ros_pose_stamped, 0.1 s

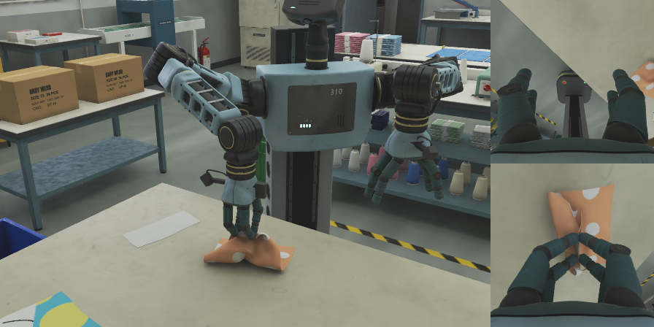R 501 -290 69, 0 0 -100, -85 53 0, 0, tips 19 2 129, 19 16 130, -19 17 129, -19 2 128. L 569 30 166, 0 0 -100, 0 -100 0, 112, tips 19 66 131, 19 -66 131, -19 -66 131, -19 66 131. Camera 1412 -423 593, -92 14 -37, 16 99 -2
right_pose: {position: {x: 0.5015, y: -0.2899, z: 0.0693}, orientation: {x: -0.484, y: 0.875, z: -0.001, w: 0.001}}
right_gripper: {position: 0.0000}
right_thumb: {thumb_x: 0.0187, thumb_y: 0.0023, thumb_z: 0.1292}
right_index: {index_x: 0.0186, index_y: 0.0164, index_z: 0.1298}
right_middle: {middle_x: -0.0186, middle_y: 0.0167, middle_z: 0.1293}
right_ring: {ring_x: -0.0186, ring_y: 0.0024, ring_z: 0.1284}
left_pose: {position: {x: 0.5688, y: 0.0296, z: 0.1665}, orientation: {x: -1.000, y: 0.000, z: 0.001, w: 0.001}}
left_gripper: {position: 0.1117}
left_thumb: {thumb_x: 0.0186, thumb_y: 0.0661, thumb_z: 0.1310}
left_index: {index_x: 0.0186, index_y: -0.0661, index_z: 0.1310}
left_middle: {middle_x: -0.0186, middle_y: -0.0661, middle_z: 0.1310}
left_ring: {ring_x: -0.0186, ring_y: 0.0661, ring_z: 0.1310}

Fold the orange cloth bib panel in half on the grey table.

right_pose: {position: {x: 0.4816, y: -0.2756, z: 0.0540}, orientation: {x: -0.493, y: 0.870, z: -0.001, w: 0.001}}
right_thumb: {thumb_x: 0.0187, thumb_y: 0.0253, thumb_z: 0.1120}
right_index: {index_x: 0.0186, index_y: -0.0205, index_z: 0.1062}
right_middle: {middle_x: -0.0186, middle_y: -0.0180, middle_z: 0.1080}
right_ring: {ring_x: -0.0186, ring_y: 0.0332, ring_z: 0.1011}
left_pose: {position: {x: 0.5687, y: 0.0297, z: 0.1665}, orientation: {x: -1.000, y: 0.000, z: 0.001, w: 0.001}}
